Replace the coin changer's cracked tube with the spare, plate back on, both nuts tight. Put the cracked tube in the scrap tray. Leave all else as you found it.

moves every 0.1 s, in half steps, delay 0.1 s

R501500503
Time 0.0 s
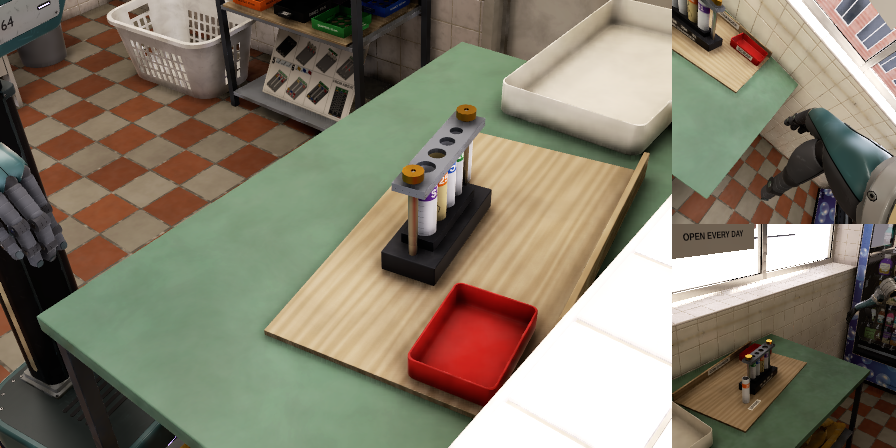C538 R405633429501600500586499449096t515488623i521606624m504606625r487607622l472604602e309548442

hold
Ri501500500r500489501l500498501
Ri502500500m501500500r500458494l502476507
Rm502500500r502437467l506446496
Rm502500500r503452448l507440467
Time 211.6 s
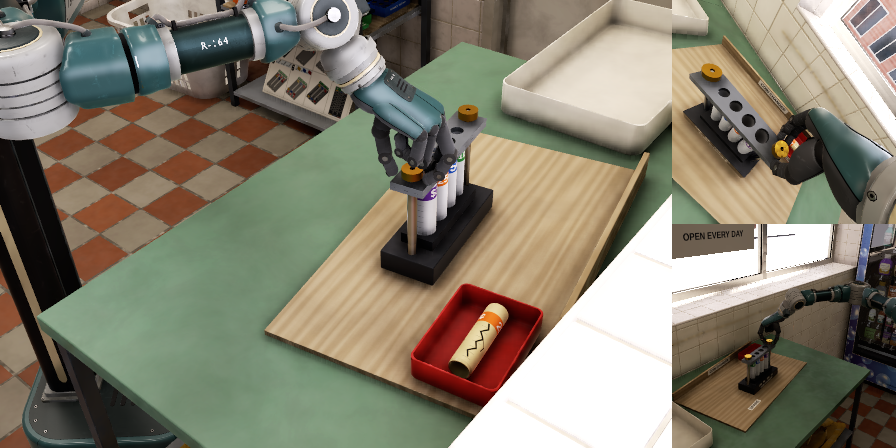C538 R516641462499600500599501483032t515523624i524570625m506570625r490541561l478540555e415592437

R499500502503408499500t500505500m500495500
R499498502503410499500t500505500i500496500m500495500
R499498504501414498500t500504500i500496500m500496500
R498498506501422498500t499500500m500501500e542506520
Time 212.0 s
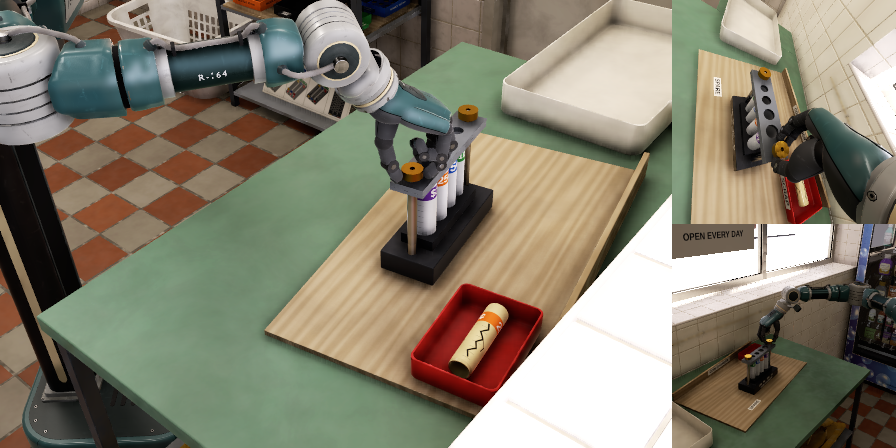C538 R516641462499600500590501544024t516528624i524567625m506566625r490540566l479539560e415593437

R497498505501442498500t500506499i500499500m500498499r500500499l500500499
Rt500512497i499498499m500495498r500500497l500500497
R496498502500492500500t501514496i499496499m500493498l501500497
Rt500515496i499495499m500493498r500500497
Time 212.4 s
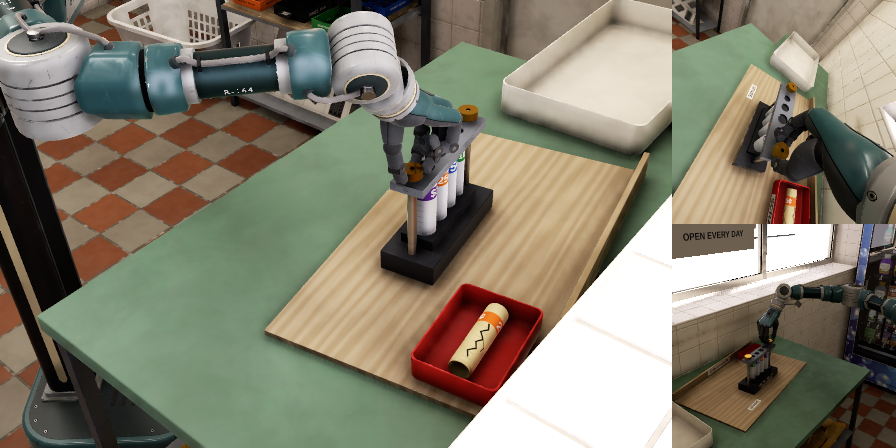C538 R516641462500600500566500575021t516529624i523565625m506565625r490541564l479539558e421594440

Rt500512497i500496499m500494498r500500497l501501497
R498498503500504500500t500510497i500497499r500500497
R498498503500526500500r500500497l500500498
R498498503498550499500m499495498r500500497l500500498
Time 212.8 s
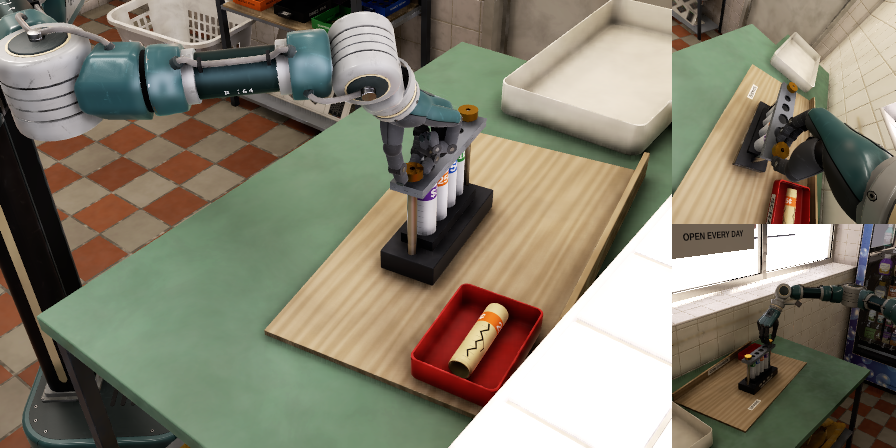C538 R516641462500600500566500575021t516529624i524564625m507565625r490540561l479540555e421594440

R496498502498572499500i499498499l500500498
R499498502498582499500r500501497l500501498
R499498502498586499500
R499498502498588499500l500501499
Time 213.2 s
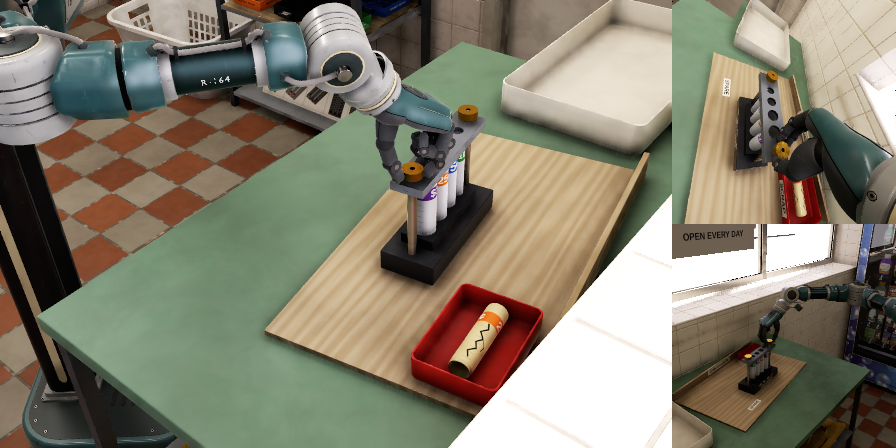C538 R516641463500600500591500540021t515529624i523565625m506565625r490541558l479540552e414593437

R499498502500590500500t501511497i500496499m500494498r499501499l500501499
R499498502500596500500t501513496m500493497
R499496502498606499500t501515496i499494499m500492497r499502499
R499496502498614499500t500510498i499497500m500494498
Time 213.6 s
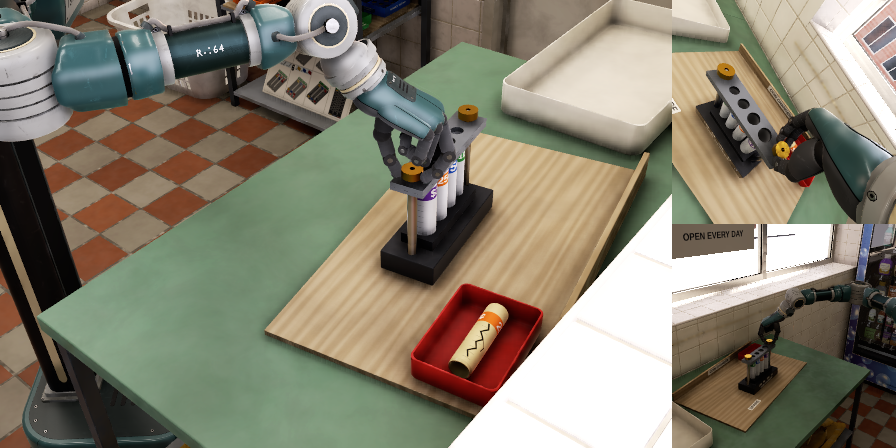C538 R516641463499600500598501480020t516529624i524565624m506565625r490542556l478541551e415592437

R499496502498620499500t500512497i499496499m500493498
R499496502498622499500t500510497m500494498
R498496503497622501500t501512496m500493497
R498496503497612501500t501507498i500498499m500496498
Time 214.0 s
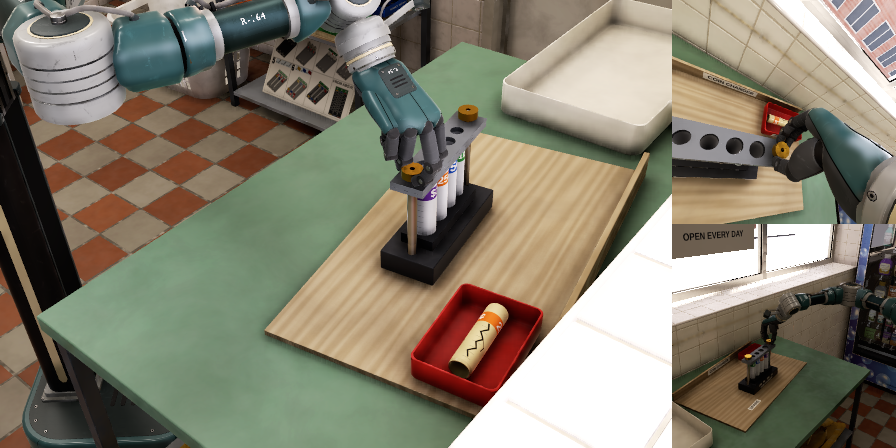C538 R516641463500600501554500416021t515529624i523564625m506565625r490543556l478542551e428592445

R496496502497592501500t500501500i500500501m500499500
R496496502500552500500t500499500i500501500m500501500
R494496501500496500500t500499500i500502500m500501500
R496498499500444500500t500498500i500502500m500502500
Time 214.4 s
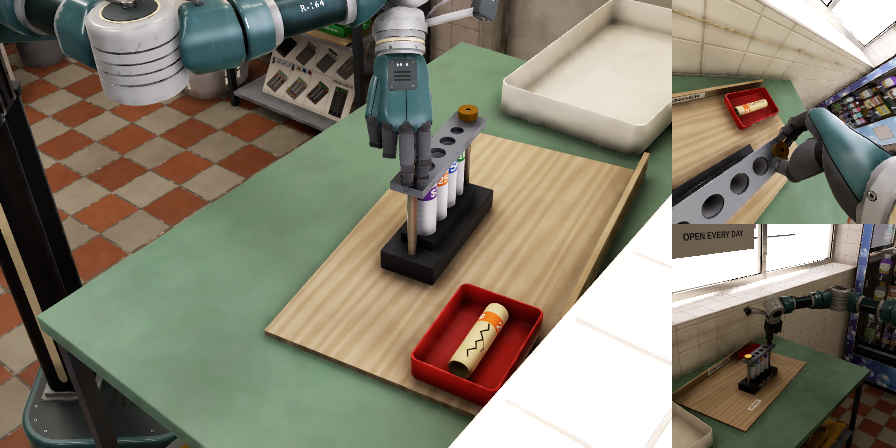C538 R517641463500600500494500400023t515528624i524566625m506566626r490543556l478542551e441594456

R494498498500406500500t500497500i500502500m500502500
R497500501502388501500t500496500i500503500m500503500
R497500501502380501500i500501500
R499500502502380501500i500501500r500498504l500500502
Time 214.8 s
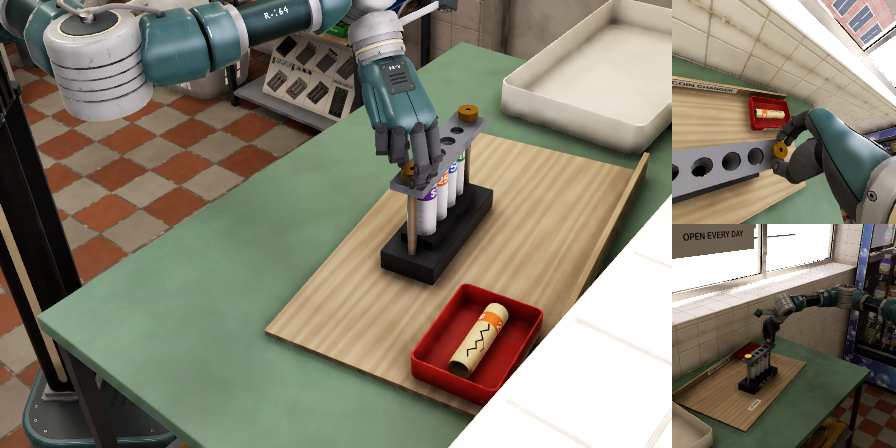C538 R516641462500600500555500416030t515524624i524569625m506570625r490543556l478542551e426594443

R498500503502384501500i500501500m500501500r500499503l500499503
R498500503503388499500r500498507l501498506
R499498502504398498500r500500504
R499498502504406498500r500500504l500500503
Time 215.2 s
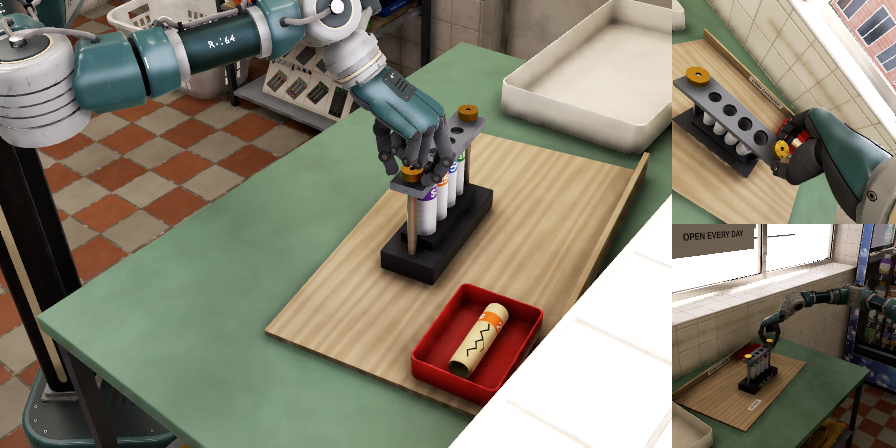C538 R516641463499600500598501480032t515523624i524570625m506571626r490541562l478540556e414595437

R501498503501408498500t500505500i500496500m500495500r500499504l500500503
R499498502501410498500
R498498503503410499500i500496500m500494500
R498498503503416499500t500499500i500501500m500499500
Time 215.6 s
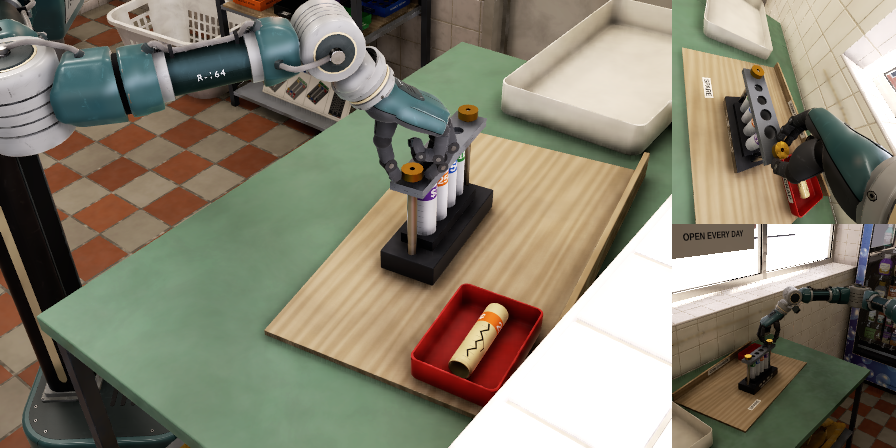C538 R516641462499600499594501534025t515527624i524567625m506567626r490540566l478539559e414597437

R498498503501428498500t500505499i499498500m500497499r500500499l501500499
R498498503500472500500t501512497i499495499m500495498r500500497l501500497e517472507
R496498502498524499500t501515496i499493498m500494497
R496496502498564499500t501516496r500500497l501500497
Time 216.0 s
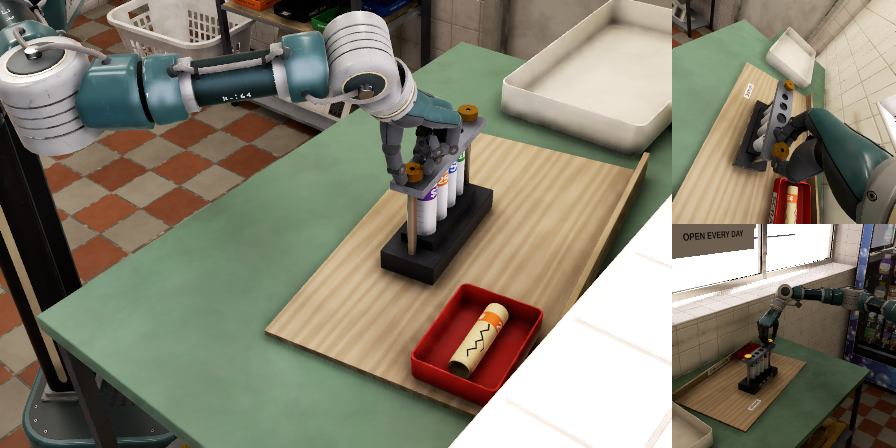C538 R516641462499600500572500569021t516528624i523565625m506564625r490540564l479539558e419594439

R496498502498580499500t501514496r500500497
R499498502498586499500t502515496i499493498m500492497r500500497l500500498
R499498502498588499500m500491497r500500497l500500498
R499498502498590499500r500501497l500500498
